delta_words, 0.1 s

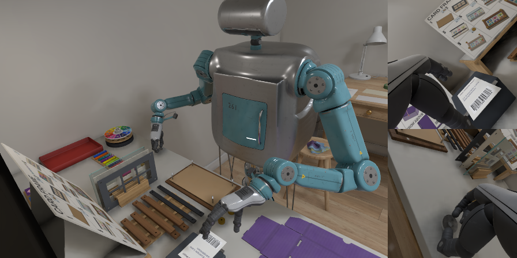R -226 664 1081, 0 100 1, -24 1 -97, 14, tips 17 26 107, 17 66 108, 6 44 70. L 31 549 471, -41 88 -24, 76 48 44, 96, tips 15 12 123, 21 -106 124, 4 -106 125. Base. Camera 1496, -3 46 89, 100 8 0

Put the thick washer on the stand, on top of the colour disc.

R left 8 up 49 away 5 cw 3 close 14t499502498i501495498m500500498 L right 0 B500500500
